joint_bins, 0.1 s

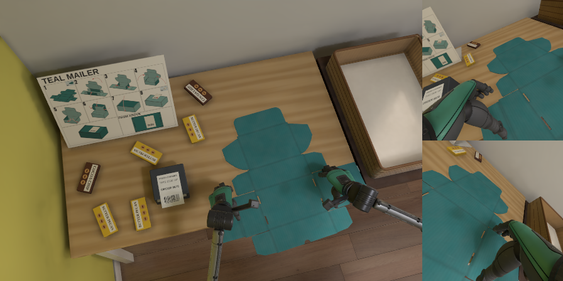R joints 71 20 -70 91 39 -80 52, 553 23 863, -9 -3 -100, 97 22 -9, 96, tips 15 -12 123, 21 106 124, 4 106 125, -13 107 122, -28 104 102. L joints 21 49 2 104 55 -82 30, 515 356 881, -10 -32 -94, -96 -21 17, 86, tips 15 1 126, 21 -98 126, 4 -100 125, -12 -98 122, -28 -98 105. Torso joints 227. Base. Camera 252 442 2121, 37 -2 -93, -5 -100 0

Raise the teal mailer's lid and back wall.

128 122 120 133 120 127 140 255 128 128 128 128 128 128 128 128 128 128 128 128 128 128 128 127 122 138 120 141 132 127 224 128 127 128 128 128 128 128 130 128 128 130 128 128 130 128 128 128 128 128
